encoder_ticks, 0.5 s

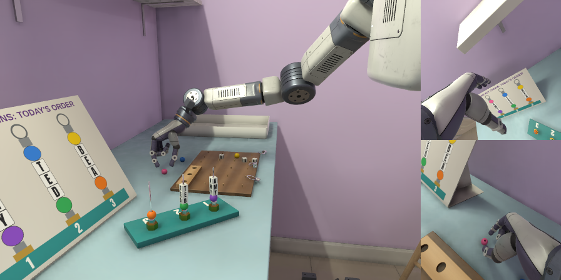R joints 33 38 -27 58 79 -53 -23, 628 -347 34, -9 33 -94, 97 25 0, 16, tips 15 25 124, 15 69 125, 6 43 74, -10 40 66, -21 39 59. L joints 101 10 -71 77 62 -97 61, 624 -19 495, 0 0 -100, -100 0 0, 96, tips 15 12 123, 21 -106 124, 4 -106 125, -13 -107 122, -28 -104 102. Torso joints 790. Camera 281 565 364, 21 -94 -26, -98 -21 -2
2424,2484,1737,2704,2943,1445,1790,16,15,25,124,15,69,125,6,43,74,-10,40,66,-21,39,59,3202,2162,1240,2919,2755,947,2738,96,15,12,123,21,-106,124,4,-106,125,-13,-107,122,-28,-104,102,790

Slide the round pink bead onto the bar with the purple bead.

2421,2462,1735,2676,2944,1460,1762,10,15,29,124,15,63,125,6,44,73,-10,40,66,-21,39,60,3202,2162,1240,2919,2755,947,2738,96,15,12,123,21,-106,124,4,-106,125,-13,-107,122,-28,-104,102,790
